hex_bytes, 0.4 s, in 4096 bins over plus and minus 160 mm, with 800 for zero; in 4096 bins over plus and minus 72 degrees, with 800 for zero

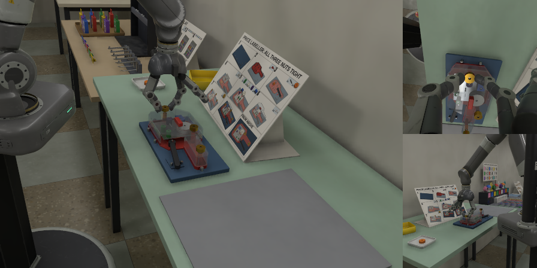R -69 504 1017, 0 100 0, 88 0 47, 20, tips 0 -23 176, 30 127 155, 0 20 177, -30 126 155. Base. Camera 1450, 5 51 86, 100 -9 0

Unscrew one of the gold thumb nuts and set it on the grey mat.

80A7FB7FD8007FF312F76800800800800800800800800800800800800800800800
